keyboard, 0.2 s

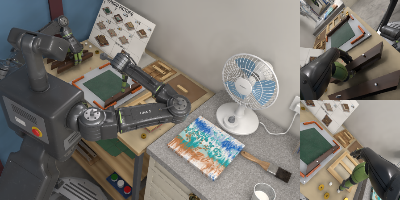R -10 990 1109, 0 100 0, 52 0 85, 96, tips 15 -12 123, 21 106 124, 4 106 125, -13 107 122, -28 104 102. L -338 1151 1454, -1 100 -1, -75 0 66, 21, tips 15 -30 124, 24 -66 125, 7 -66 125, -10 -40 59, -21 -40 53. Base. Camera 1191, 6 70 71, 100 -8 0

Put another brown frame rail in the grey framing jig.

L> d28 r21 s7 q8 x15 little 0 -1 -1
